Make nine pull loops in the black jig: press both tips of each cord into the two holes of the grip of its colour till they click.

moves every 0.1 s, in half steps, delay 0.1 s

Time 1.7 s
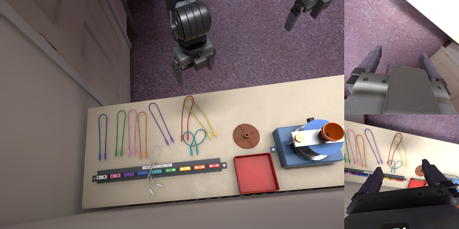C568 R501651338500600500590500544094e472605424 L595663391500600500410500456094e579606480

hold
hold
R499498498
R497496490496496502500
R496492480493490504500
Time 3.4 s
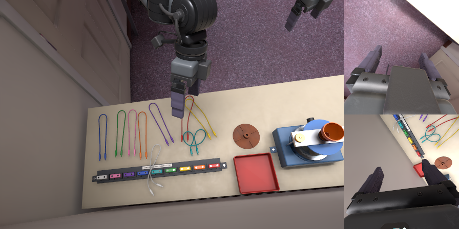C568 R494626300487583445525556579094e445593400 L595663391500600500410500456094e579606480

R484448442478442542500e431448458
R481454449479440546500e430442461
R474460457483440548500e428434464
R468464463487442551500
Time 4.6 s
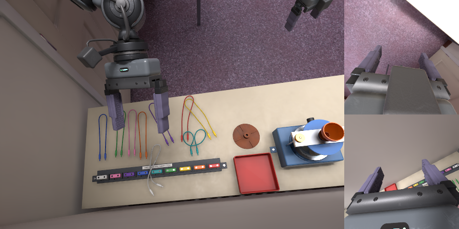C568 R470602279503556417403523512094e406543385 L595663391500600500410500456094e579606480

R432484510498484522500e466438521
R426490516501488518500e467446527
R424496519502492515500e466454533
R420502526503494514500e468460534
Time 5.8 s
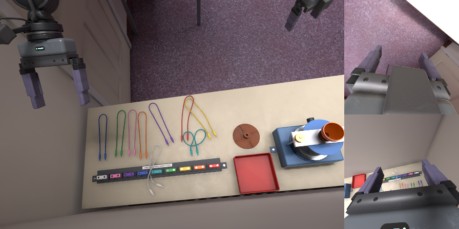C568 R426604297502562421400499497094e388523408 L595663391500600500410500456094e579606480

R477514524504500498500e491500525
R480514522e493500520
R488510516502500499500e494502515
R494506510
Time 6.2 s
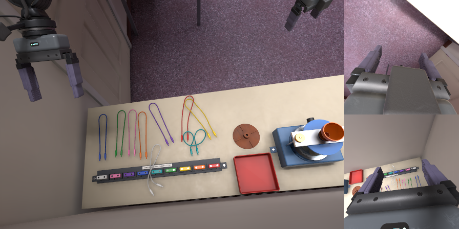C568 R421607302502564423400500497094e386523412 L595663391500600500410500456094e579606480

R497502504
hold
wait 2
R500502500 L500502500
R500506500 L500506500
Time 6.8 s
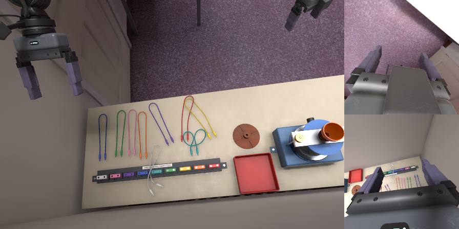C568 R421608303502564423400500497094e386523412 L595663391500600500410500456094e579606480

R500514500e500514500 L500514500e500512500
R500520500e499526503 L500520500e500524500
R498526501e499532503 L500526500e500530500
R498532501e499534503 L500532500e500534500
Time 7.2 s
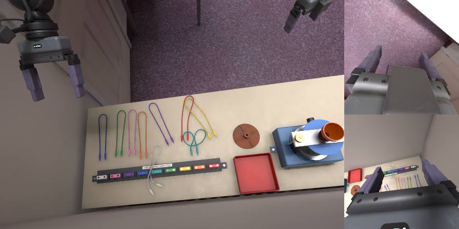C568 R421612303502564423400500497094e386527413 L595667391500600500410500456094e579610480

R500538500e500538500 L500538500e500540500
R500544500e501542497 L500544500e500542500
R500548500e502542495 L500548500e500540500
R500548500e502542495 L500548500e500540500
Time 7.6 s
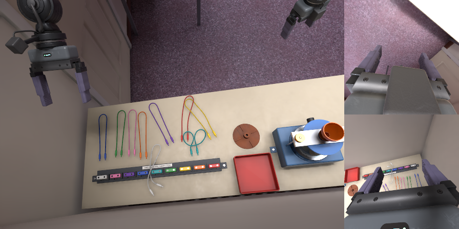C568 R421622303502564423400500497094e386536412 L595677391500600500410500456094e579619480

R500546500e501542497 L500546500e500540500
R500542500e500540500 L500542500e500540500
R500538500e500540500 L500538500e500540500
R500540500e500540500 L500538500e500540500
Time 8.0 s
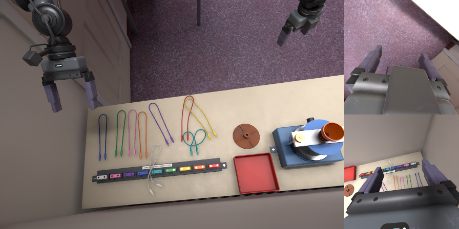C568 R421632303502564423400500497094e386545412 L595687391500600500410500456094e579628480

R500540500e500540500 L500540500e500540500
R500538500e500540500 L500540500e500540500
R500540500e500540500 L500540500e500540500
R500540500e500540500 L500540500e500540500
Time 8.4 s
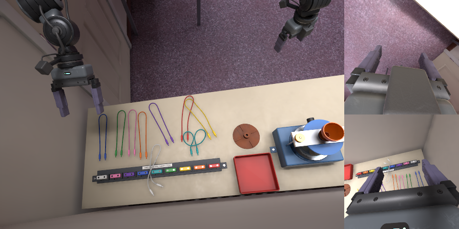C568 R421639303502564423400500497094e386554412 L595694391500600500410500456094e579637480

R500538500e500540500 L500538500e500540500
R500540500e500540500 L500540500e500540500
R500542500e500540500 L500540500e500540500
R500540500e500540500 L500540500e500540500
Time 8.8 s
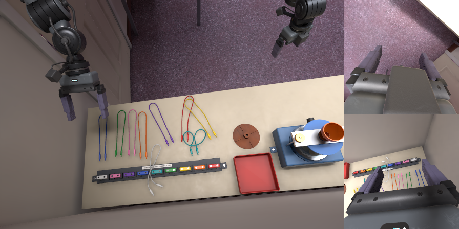C568 R421648303502564423400500497094e386563412 L595703391500600500410500456094e579645480

R500538500e500540500 L500538500e500540500
R500538500e500540500 L500538500e500540500
R500542500e500540500 L498542501e500540500
R500542500e500540500 L500542500e500540500
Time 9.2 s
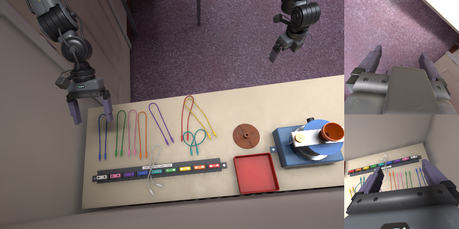C568 R421658303502564423400500497094e386572412 L595713391500600500410500456094e579654480

R500538500e500540500 L500540500e500540500
R500538500e500540500 L500538500e500540500
R500538500e500540500 L500538500e500540500
R500540500e500540500 L500540500e500540500
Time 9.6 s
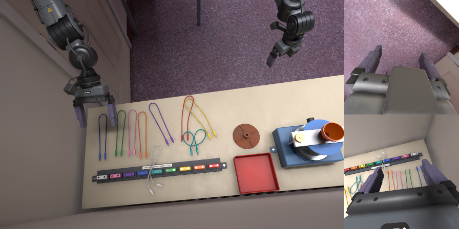C568 R421666303502564423400500497094e386581412 L595721391500600500410500456094e579663480

R500540500e500540500 L500540500e500540500
R500542500e500540500 L500542500e500540500
R500540500e500540500 L500540500e500540500
R500538500e500540500 L500538500e500540500
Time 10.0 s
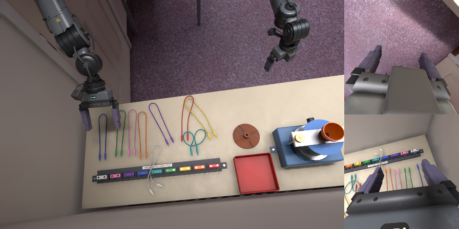C568 R421676303502564423400500497094e386590412 L595731391500600500410500456094e579672480

R500540500e500540500 L500538500e500540500
R500540500e500540500 L500540500e500540500
R500538500e500540500 L500540500e500540500
R500540500e500540500 L500540500e500540500
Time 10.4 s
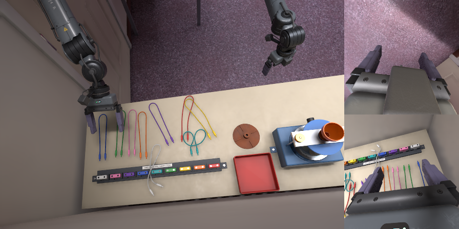C568 R421685303502564423400500497094e386598412 L595740391500600500410500456094e579681480

R500542500e500540500 L500540500e500540500
R500540500e500540500 L500540500e500540500
R500538500e500540500 L500540500e500540500
R500538500e499540503 L500538500e500540500
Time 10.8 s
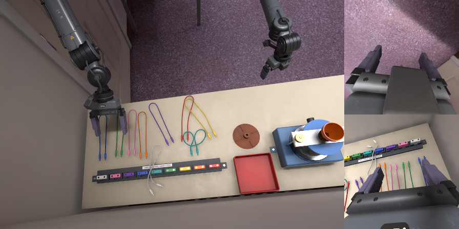C568 R421692303502564423400500497094e386607412 L595748391500600500410500456094e579690480

R500538500e500540500 L500538500e500540500
R500538500e498540501 L500538500e500540500
R500534500e497540504 L500532500e500540500
R500526500e498536505 L501526502e501538502
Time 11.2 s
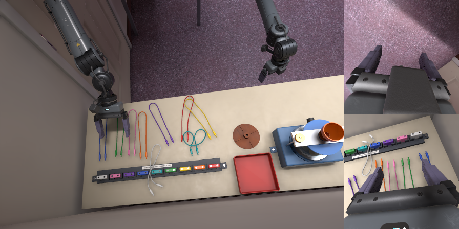C568 R421702303502564423400500497094e386616412 L595757391500600500410500456094e579699480

R500518500e499524503 L501520502e500526500
R500512500e500514500 L500512500e500514500
R500506500 L501506497
hold
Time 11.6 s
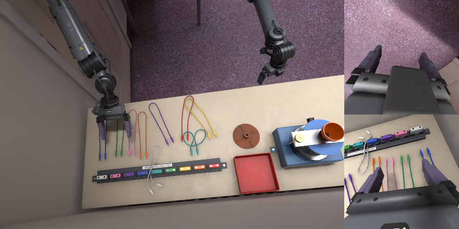C568 R421704303502564423400500497094e386620413 L595759391500600500410500456094e579703480

hold
hold
R500502496500500500460
R501506490500500500460
R502510483500500500460
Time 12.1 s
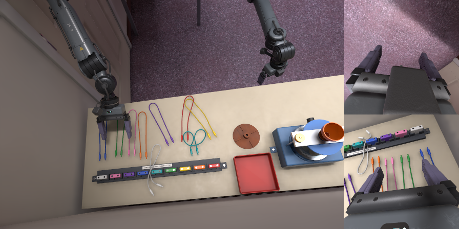C568 R421705302502564423400500497094e386620412 L595760391500600500410500456094e579702480

R502512478 L500500500
R501514477
R500516475502500499460
R502514474502500499460
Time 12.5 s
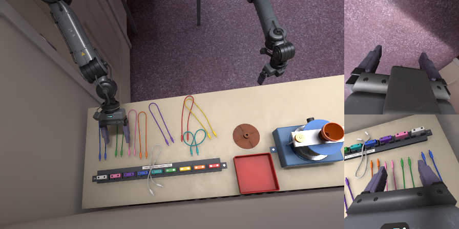C568 R421707298502564423400500497061e388621406 L595759391500600500410500456094e579702480

R502514474500500500461
R502516474
R501516477
R501516481
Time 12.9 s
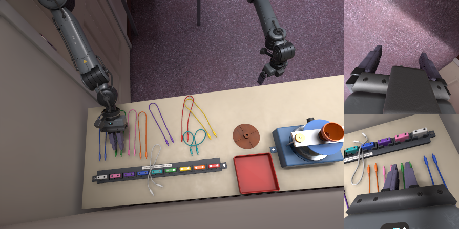C568 R422711291503564424400500497015e391622400 L595760391500600500410500456094e579702480

R499518487
R501518493
R501512497
hold
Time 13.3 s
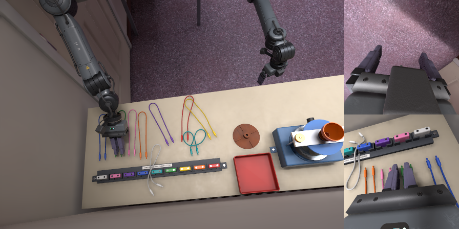C568 R422714289503565424400500497015e393624397 L595760391500600500410500456094e579702480

hold
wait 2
R500502500
R500504500
R500508500
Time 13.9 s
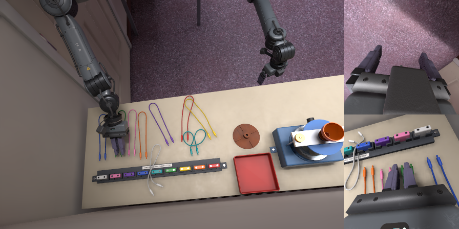C568 R422715289503564424400500497015e393624397 L595760391500600500410500456094e579702480

R500510500
R500510500
R500510500
R500500500
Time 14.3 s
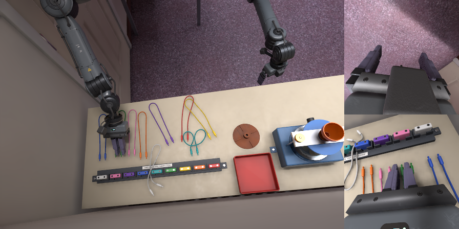C568 R422716289503564423400500497015e394624396 L595760391500600500410500456094e579702480

hold
hold
R498500501
hold
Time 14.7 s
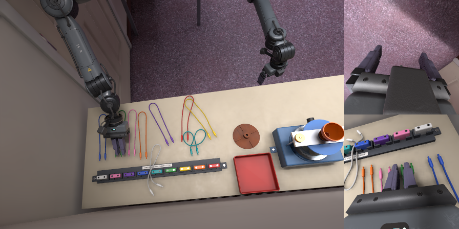C568 R422716289503564424400500497015e393624396 L595760391500600500410500456094e579702480

hold
hold
R500502500
hold
hold
R500504500500500500485
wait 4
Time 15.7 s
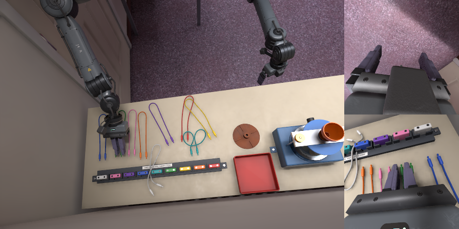C568 R421716289502564423400500497009e393624397 L595760391500600500410500456094e579702480

hold
hold
hold
R504494500502504495500
R509484500502510487500
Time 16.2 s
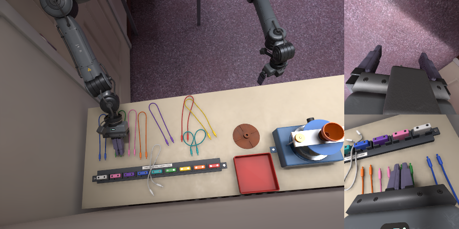C568 R422716289503565424400502498007e393624397 L595760391500600500410500456094e579702480

R520468496502524471500
R531456494506540453500
R546456493506554437500
R560464492508562427500
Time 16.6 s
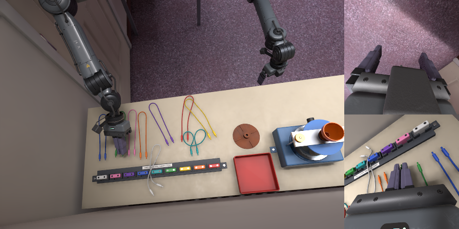C568 R428708288503566425409534526007e393623397 L595760391500600500410500456094e579702480

R568476490509568424500
R570484491510570423500
R572490490509570424500
R569494489510572426500
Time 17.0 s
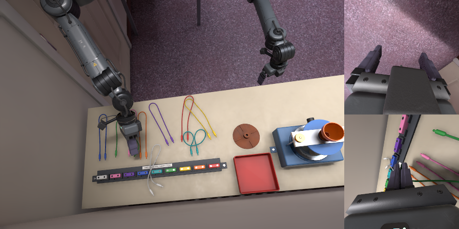C568 R446703286504570428474570567006e397623391 L595760391500600500410500456094e579702480

R568496490510572426500
R569496489510574426500
R568496490510574428500e540504457
R568494490510574428500e540502460
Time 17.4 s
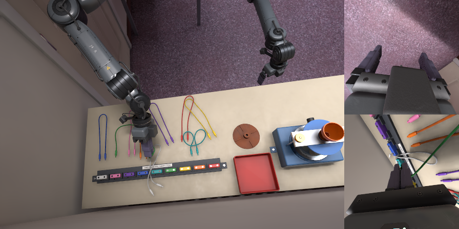C568 R461702284504573432550558565006e405625382 L595760391500600500410500456094e579702480

R568496487510576428500e544508460
R565502485510576431500e545514461
R556508478509570438500e544516464
R545514470509560447500
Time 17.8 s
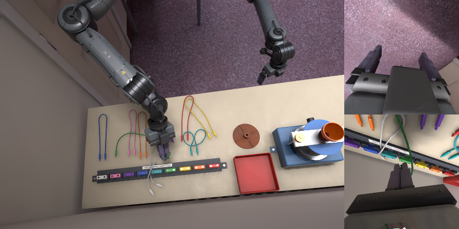C568 R473703281505575434592522532006e414627374 L595760391500600500410500456094e579702480

R529518466507544462500
R514518467503528476500
R505514477501514486500
R500510488502506495500
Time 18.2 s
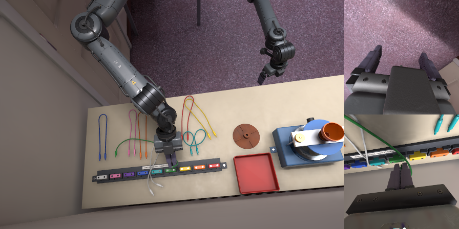C568 R477707274505577436600500509006e421631369 L595760391500600500410500456094e579702480

R500504496
hold
hold
hold
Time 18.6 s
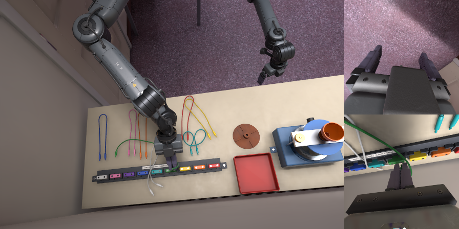C568 R477707273505577436600500508006e422631369 L595760391500600500410500456094e579702480

hold
hold
R500502500
R500506500
R500508500
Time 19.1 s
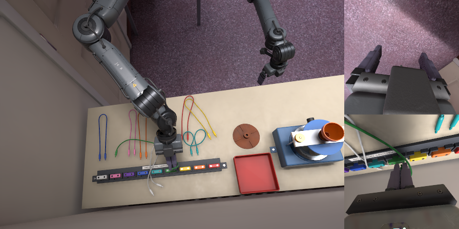C568 R477708273505577436600500508006e422631369 L595760391500600500410500456094e579702480

R501508502
R501510502
R499510503
hold
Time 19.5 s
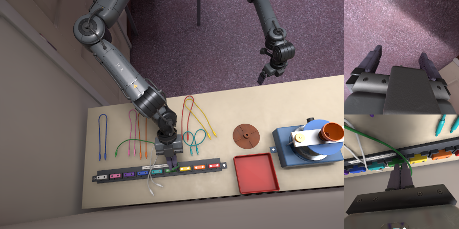C568 R477709274505576436600500508006e422632369 L595760391500600500410500456094e579702480

hold
hold
R499512503
R499516503
R498520505
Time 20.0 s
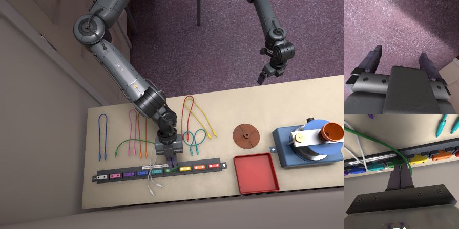C568 R477710274505576435600500508006e422632369 L595760391500600500410500456094e579702480

R499524507
R499522507
hold
hold
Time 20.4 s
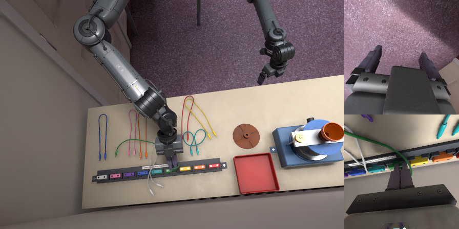C568 R477711273505575434600500508006e422633369 L595760390500600500410500456094e579702480

R498512505
R498506501504500503510
R498504501503500501507
hold
hold
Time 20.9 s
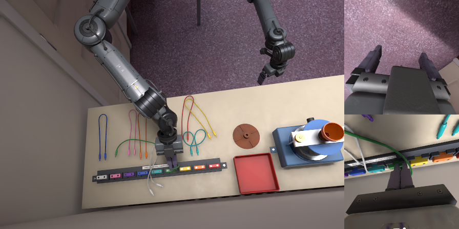C568 R477711274505576435600500508013e422633369 L595760391500600500410500456094e579702480

hold
hold
hold
R500494504501498502500
R496488514500496504500
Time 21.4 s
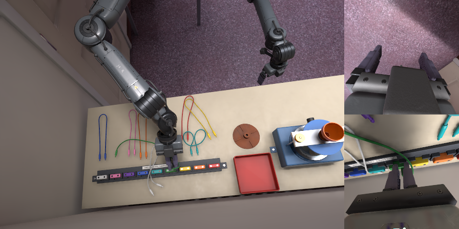C568 R477710274505577436600501509013e422633369 L595760391500600500410500456094e579702480

R481480524500486516500
R462476535501472531500
R440476540504456548500
R421482543505442563500
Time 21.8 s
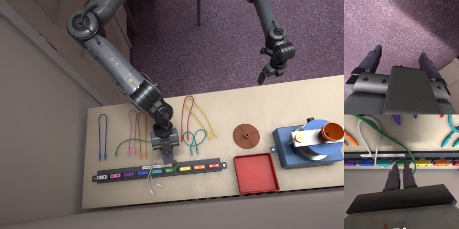C568 R467705282499578437590528534013e415628373 L595760391500600500410500456094e579702480

R416488537504432569500e451470536
R417496532505426571500
R420498528505424571500
R423500526507422571500
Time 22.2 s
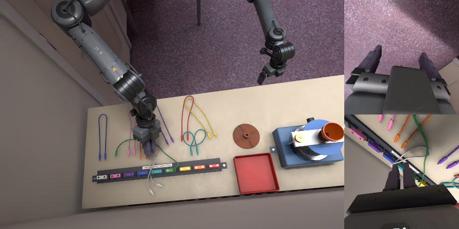C568 R449704289493578437533561572013e405623382 L595760391500600500410500456094e579702480

R426500523507422571500
R427500522507424571500
R431502524509424570500
R434502525510424572500
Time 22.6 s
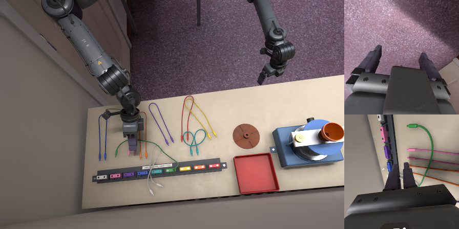C568 R433704294488576437456553573013e397622391 L595760391500600500410500456094e579702480

R438504525507424571500
R443506525505424571500
R447510525499428564500
R457512521492432557500e473496558
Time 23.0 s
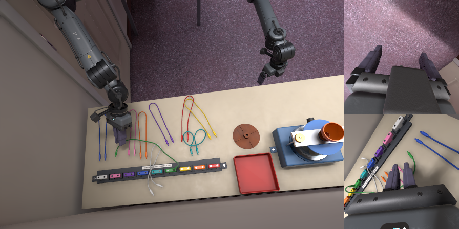C568 R421706300487570430407516534013e390621402 L595760391500600500410500456094e579702480

R468510517490448544500e478498547
R481506511490466528500
R493502504496482514500
hold
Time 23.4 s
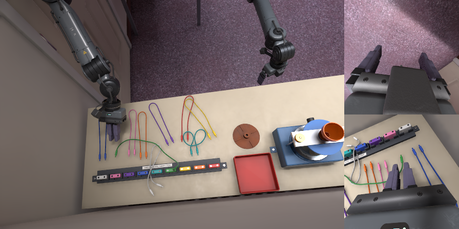C568 R417707302491565424401499511013e387620409 L595760391500600500410500456094e579702480

hold
hold
hold
hold
R499506487
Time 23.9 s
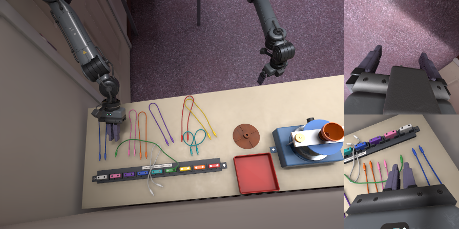C568 R417707301491565424401500512013e387620409 L595760391500600500410500456094e579702480

R497514474
R495522457500498500500
R494528448
R496530456500498500500
